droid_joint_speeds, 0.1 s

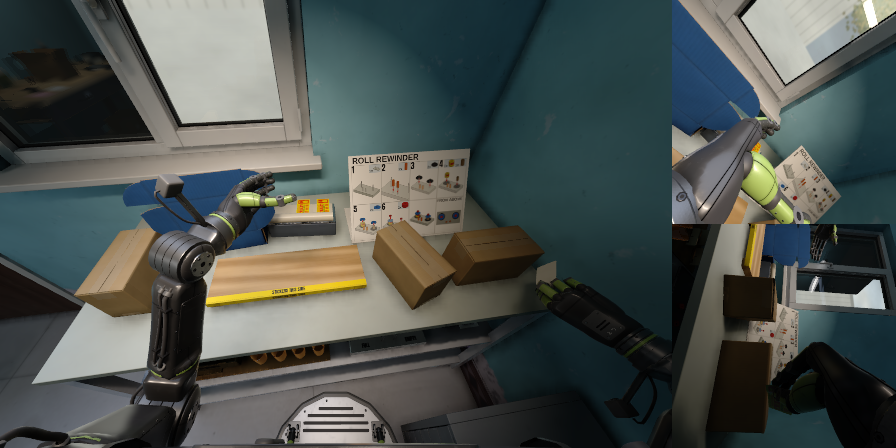R joints -18 18 58 113 93 -73 -115, 347 -476 163, 83 -24 -50, 42 86 28, 0, tips 15 38 124, 24 50 126, 6 49 126, -10 41 60, -21 40 55. L joints 14 14 -6 136 23 -65 102, 492 116 347, 53 -85 -2, -82 -52 22, 96, tips 16 23 117, 21 -117 118, 4 -117 119, -13 -118 115, -28 -115 95. Torso joints 462. Base. Head 0 46. Camera 101 -1 632, 70 0 -72, 0 -100 0

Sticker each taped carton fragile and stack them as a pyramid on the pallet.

[0.09, 0.32, -0.20, -0.85, 0.07, -0.30, -0.98, 0.99, 0.000, 0.000, 0.000, 0.000, 0.000, 0.000, 0.000, 0.000, 0.000, 0.000, 0.000, 0.000, 0.000, 0.000, 0.000, 0.00, 0.00, 0.00, 0.00, 0.00, 0.00, 0.00, 0.00, 0.000, 0.000, 0.000, 0.000, 0.000, 0.000, 0.000, 0.000, 0.000, 0.000, 0.000, 0.000, 0.000, 0.000, 0.000, 0.000, 0.000, 0.000, 0.00, 0.00, 0.00]
